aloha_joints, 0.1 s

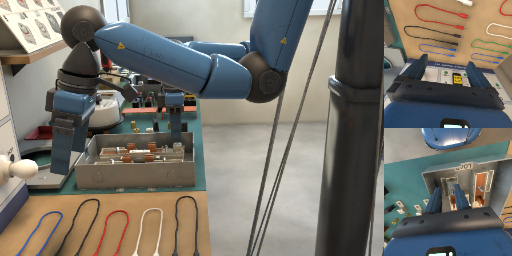R joints -26 -9 108 0 -98 25, 350 -84 92, 0 0 -100, -2 100 0, 33. L joints 11 10 106 0 -101 -11, 526 306 203, 24 5 -97, -1 100 5, 94. Torso joints 845. Base. Camera 303 926 475, 0 -94 -35, -100 1 -3
[0.199, 0.166, 1.845, -0.001, -1.762, -0.198, 1.00, -0.450, -0.159, 1.877, 0.002, -1.712, 0.432, 0.35, 0.845, 0.000, 0.000, 0.000]

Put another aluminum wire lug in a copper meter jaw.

[0.198, 0.167, 1.843, -0.001, -1.762, -0.197, 1.00, -0.322, -0.159, 1.914, -0.004, -1.755, 0.259, 0.40, 0.845, 0.000, 0.000, 0.000]
